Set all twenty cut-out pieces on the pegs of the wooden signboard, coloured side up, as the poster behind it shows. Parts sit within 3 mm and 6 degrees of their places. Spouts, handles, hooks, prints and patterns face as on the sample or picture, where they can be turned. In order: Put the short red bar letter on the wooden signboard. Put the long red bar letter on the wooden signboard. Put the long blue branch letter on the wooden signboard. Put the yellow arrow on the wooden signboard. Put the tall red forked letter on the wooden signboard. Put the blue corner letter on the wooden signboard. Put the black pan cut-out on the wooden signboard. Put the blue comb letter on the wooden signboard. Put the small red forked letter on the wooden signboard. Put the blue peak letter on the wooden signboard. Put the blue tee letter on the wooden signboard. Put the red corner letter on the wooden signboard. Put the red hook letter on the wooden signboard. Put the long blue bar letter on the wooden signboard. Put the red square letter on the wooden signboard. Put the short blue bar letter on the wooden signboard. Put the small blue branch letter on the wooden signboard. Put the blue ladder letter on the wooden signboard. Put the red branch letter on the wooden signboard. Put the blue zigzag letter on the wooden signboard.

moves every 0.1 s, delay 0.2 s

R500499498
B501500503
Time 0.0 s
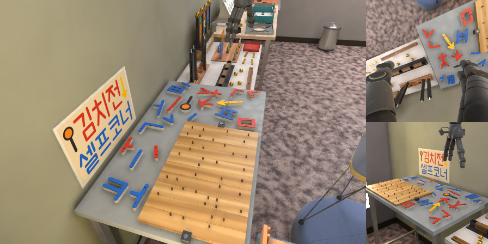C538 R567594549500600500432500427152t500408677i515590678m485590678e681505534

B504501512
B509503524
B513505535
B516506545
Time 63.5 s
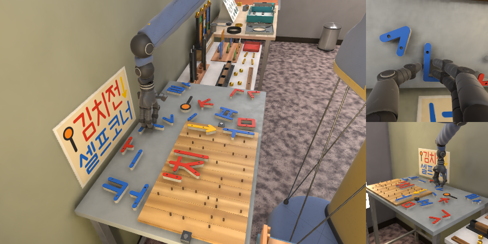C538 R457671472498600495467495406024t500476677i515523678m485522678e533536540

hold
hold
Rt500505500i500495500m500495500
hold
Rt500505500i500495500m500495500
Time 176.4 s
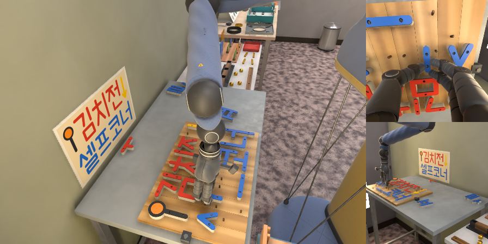C538 R514668371497600495457494410008t500485676i515515677m485515677e518545477

hold
hold
R501499499
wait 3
Rt500509497i500493498m500493498
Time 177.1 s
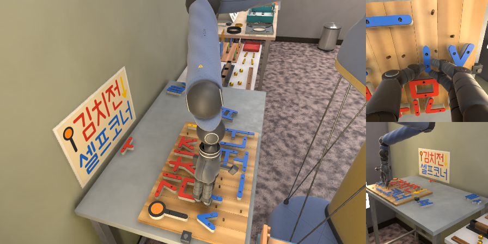C538 R514668371497600494457494410011t500483676i515517678m485516678e518545477

Rt500503499i500498499m500498499
Rt500499500i500501500m500501500
Rt500498500i500502500m500502500
Rt500497500i500502500m500502500
Ri500502500
hold
Rt500499500m500501500
R501498499t500499500i500501500m500501500
R501494499t500498500m500502500
R501488499
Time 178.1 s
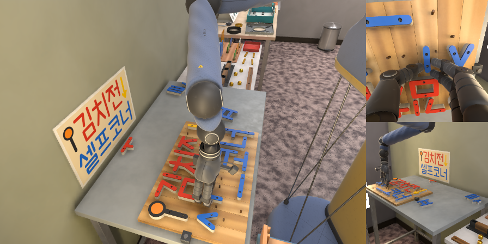C538 R514668371497600495457494410016t500480676i515519678m485518678e518545477

R501485499
R501486500
R501491500501500500500
R501496499
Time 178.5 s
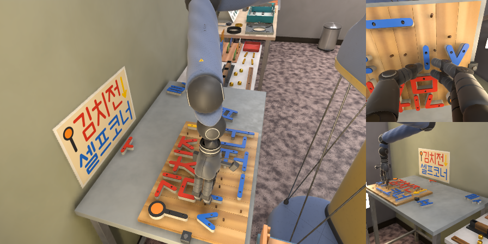C538 R514663371497600494457494410018t500479676i515519678m485520678e518543478

hold
hold
R500497508500502500500t500491500i500510500m500509500
R500495520500505500500t500483500i500518500m500518500
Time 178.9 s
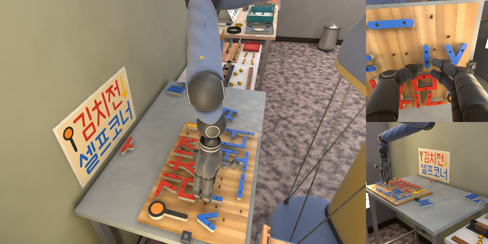C538 R514662371497600495457494410019t500478676i515519678m485520678e518542477

R499494536500508500500t500483500i500517500m500517500e503496535
R498495549500511500500i500511500e506496547
R498496557500512500500e508491552
R498498561500513500500e509480552
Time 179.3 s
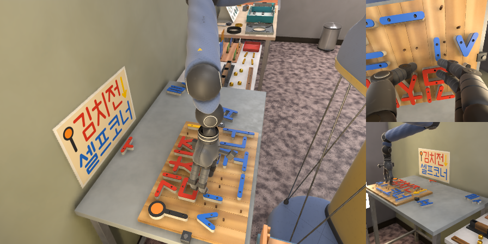C538 R512660389496600495445494417055t500461676i515537678m485538678e519540492

R498498563501514499500e512481554
R498498562501514499500e516490555
R498499562501513499500e520496557
R498499563501513499500e523498556
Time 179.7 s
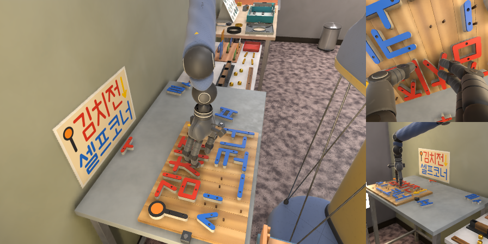C538 R510660417496600496429494430056t500460676i515538678m485538678e523533516

R498499563501514500500e526499555
R498500563500514500500e529498554
R498499563500514499500e530496550
R498499563501514499500
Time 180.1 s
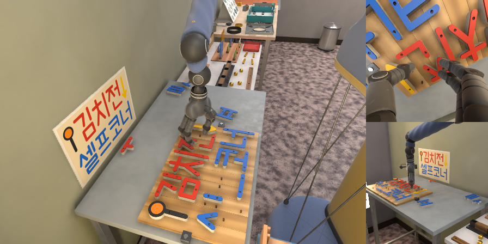C538 R508660442495600497417494444056t500460676i515538678m485538678e534532541

R497499562501513500500
R498499563501513500500e536498545
R498498563501514500500e536494542
R498498562500514500500e536497537
